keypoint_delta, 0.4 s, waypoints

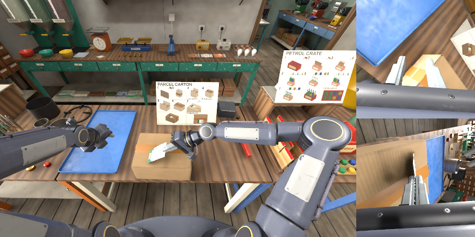R -55 563 363, -79 61 3, -61 -79 3, 0. L -318 529 397, 1 82 57, 70 -41 58, 35. Base. Head 0 45. Camera 1594, 0 71 71, 100 0 0

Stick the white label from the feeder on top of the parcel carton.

R522544500497496500503504500 L499500500502499500502499500 B500500500
